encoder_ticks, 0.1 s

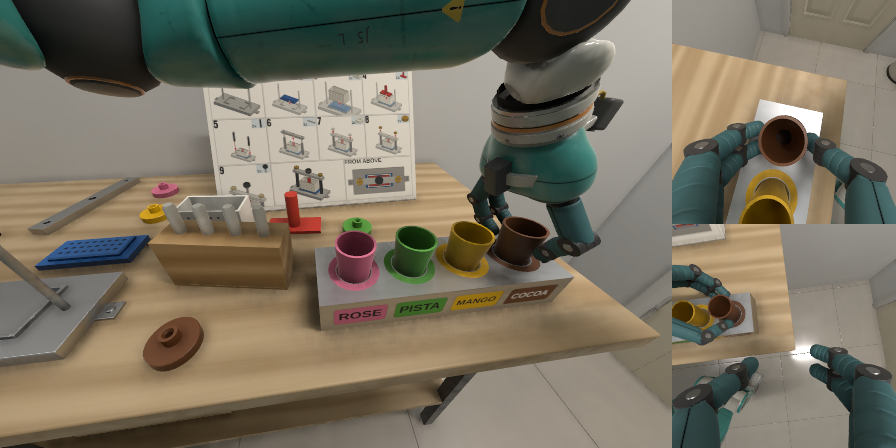R joints 47 69 -27 125 74 -89 123, 431 -251 174, 31 14 -94, 41 -91 0, 56, tips 0 -37 145, 12 36 147, -12 36 146. L joints 74 23 -66 93 -124 70 -60, 471 -105 82, 28 -36 -89, -79 -62 0, 41, tips 0 29 145, 12 -29 147, -12 -28 146. Torso joints 484. Base. Head 21 36. Camera 190 31 255, 76 29 -59, 35 -94 0
2581,2836,1737,3469,2886,1032,3449,56,0,-37,145,12,36,147,-12,36,146,2896,2314,1297,3108,638,2848,1371,41,0,29,145,12,-29,147,-12,-28,146,484,0,0,2048,2284,2458

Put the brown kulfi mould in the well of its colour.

2581,2836,1737,3469,2886,1032,3449,56,0,-37,145,12,37,147,-12,35,146,2895,2315,1297,3108,638,2848,1371,56,0,37,145,12,-35,147,-12,-35,146,484,0,0,2048,2283,2457
